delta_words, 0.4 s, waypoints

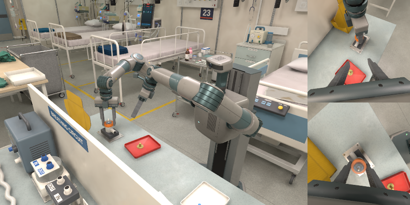R -265 673 1084, 0 100 0, 100 0 -2, 54. L -100 571 1040, -42 90 6, 15 0 99, 70. Base. Camera 755, 0 44 90, 100 -1 0

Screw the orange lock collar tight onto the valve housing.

R right 1 ccw 31 open 15 L right 0 tipaway 0 B500500500
